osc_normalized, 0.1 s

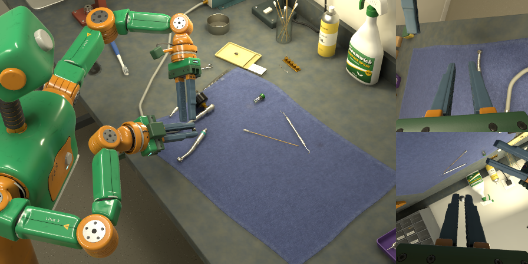R 395 149 156, 63 67 -40, -46 73 51, 9. L 362 250 102, 21 -75 -63, -78 26 -57, 22. Camera 688 -887 1215, -18 69 -70, 97 22 -4

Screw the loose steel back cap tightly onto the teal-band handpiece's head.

[0.010, -0.020, -0.001, 0.010, 0.018, -0.048, 0.83, 0.003, -0.017, -0.028, 0.078, 0.086, 0.007, 0.46]
